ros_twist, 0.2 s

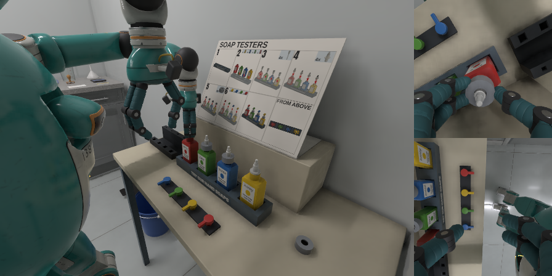R 295 -122 275, -1 0 -100, -96 -29 1, 49, tips 0 -33 145, 12 32 147, -12 32 146. L 449 81 149, -2 -1 -100, 35 94 -2, 26, tips 0 21 145, 12 -23 147, -12 -22 146. Base. Camera 205 -490 427, 43 78 -44, 87 -48 0

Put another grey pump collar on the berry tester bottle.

right_twist: {linear: {x: 0.000, y: 0.000, z: 0.000}, angular: {x: 0.00, y: 0.00, z: 0.00}}
right_gripper: {position: 0.049}
right_thumb: {thumb_x: 0.000, thumb_y: 0.000, thumb_z: 0.000}
right_index: {index_x: 0.000, index_y: 0.000, index_z: 0.000}
right_middle: {middle_x: 0.000, middle_y: 0.000, middle_z: 0.000}
left_twist: {linear: {x: 0.000, y: 0.001, z: -0.031}, angular: {x: 0.04, y: 0.01, z: -0.17}}
left_gripper: {position: 0.011}
left_thumb: {thumb_x: 0.000, thumb_y: 0.000, thumb_z: 0.000}
left_index: {index_x: 0.000, index_y: 0.000, index_z: 0.000}
left_middle: {middle_x: 0.000, middle_y: 0.000, middle_z: 0.000}
cmd_vel: {linear: {x: 0.000, y: 0.000}, angular: {z: 0.00}}
